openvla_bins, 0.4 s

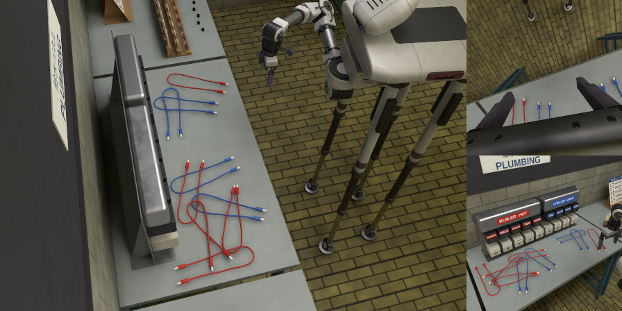R 144 -348 1926, -3 57 82, 11 82 -57, 110. Base. Camera 1640, 3 -57 -82

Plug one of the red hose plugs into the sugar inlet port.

128 128 128 128 128 128 255 135 180 133
